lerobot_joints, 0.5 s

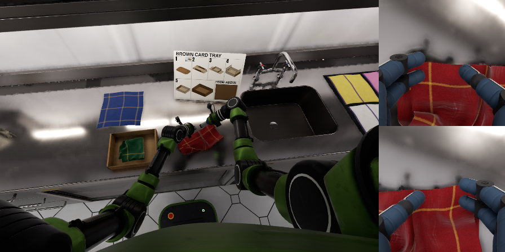R joints 10 13 72 49 -96 50, 573 -182 59, 30 25 -92, 40 -91 -11, 40, tips 0 -29 145, 12 28 147, -12 28 146. L joints -31 4 83 24 -44 126, 526 -51 54, 30 1 -95, 36 -93 11, 40, tips 0 29 145, 12 -28 146, -12 -28 146. Torso joints 840. Base. Camera 99 -11 928, 48 -7 -88, -15 -99 0
{"right_j1.pos": 10.0, "right_j2.pos": 13.2, "right_j3.pos": 71.8, "right_j4.pos": 49.4, "right_j5.pos": -96.2, "right_j6.pos": 49.7, "right_grip.pos": 32, "right_thumb_x.pos": 0.0, "right_thumb_y.pos": -29.1, "right_thumb_z.pos": 145.2, "right_index_x.pos": 11.5, "right_index_y.pos": 28.3, "right_index_z.pos": 146.8, "right_middle_x.pos": -11.5, "right_middle_y.pos": 27.7, "right_middle_z.pos": 146.5, "left_j1.pos": -30.5, "left_j2.pos": 4.4, "left_j3.pos": 83.3, "left_j4.pos": 23.6, "left_j5.pos": -43.5, "left_j6.pos": 125.6, "left_grip.pos": 32, "left_thumb_x.pos": 0.0, "left_thumb_y.pos": 29.1, "left_thumb_z.pos": 145.4, "left_index_x.pos": 11.5, "left_index_y.pos": -27.9, "left_index_z.pos": 146.5, "left_middle_x.pos": -11.5, "left_middle_y.pos": -27.6, "left_middle_z.pos": 146.2, "t1.pos": 840.1, "forward.pos": 0.0, "left.pos": 0.0, "turn_left.pos": 0.0}

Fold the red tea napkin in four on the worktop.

{"right_j1.pos": 9.5, "right_j2.pos": 14.1, "right_j3.pos": 68.3, "right_j4.pos": 49.3, "right_j5.pos": -93.8, "right_j6.pos": 47.8, "right_grip.pos": 31, "right_thumb_x.pos": 0.0, "right_thumb_y.pos": -28.7, "right_thumb_z.pos": 145.3, "right_index_x.pos": 11.5, "right_index_y.pos": 27.8, "right_index_z.pos": 146.6, "right_middle_x.pos": -11.5, "right_middle_y.pos": 27.5, "right_middle_z.pos": 146.3, "left_j1.pos": -31.5, "left_j2.pos": 4.0, "left_j3.pos": 81.6, "left_j4.pos": 21.6, "left_j5.pos": -40.3, "left_j6.pos": 126.7, "left_grip.pos": 31, "left_thumb_x.pos": 0.0, "left_thumb_y.pos": 29.5, "left_thumb_z.pos": 145.1, "left_index_x.pos": 11.5, "left_index_y.pos": -28.0, "left_index_z.pos": 146.4, "left_middle_x.pos": -11.5, "left_middle_y.pos": -27.7, "left_middle_z.pos": 146.1, "t1.pos": 840.1, "forward.pos": 0.0, "left.pos": -0.1, "turn_left.pos": 0.0}
